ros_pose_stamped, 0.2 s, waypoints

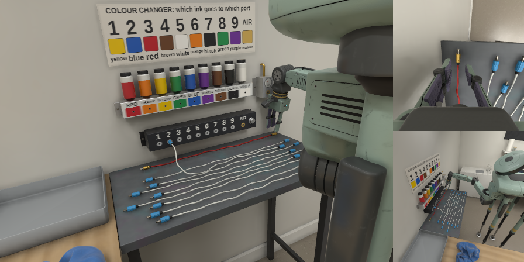R 790 -344 56, 24 -4 -97, -97 -2 -24, 30. Base. Camera -10 360 416, 88 -35 -33, -40 -91 -8
pose: {position: {x: 0.7903, y: -0.3435, z: 0.0557}, orientation: {x: -0.707, y: 0.697, z: -0.100, w: 0.071}}
gripper: {position: 0.0298}
base: {forward: 0.0000, left: 0.0000, turn_left: 0.000}

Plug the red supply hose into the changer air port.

pose: {position: {x: 0.8005, y: -0.3458, z: 0.0198}, orientation: {x: -0.707, y: 0.696, z: -0.100, w: 0.071}}
gripper: {position: 0.0178}
base: {forward: -0.0003, left: -0.0003, turn_left: 0.000}
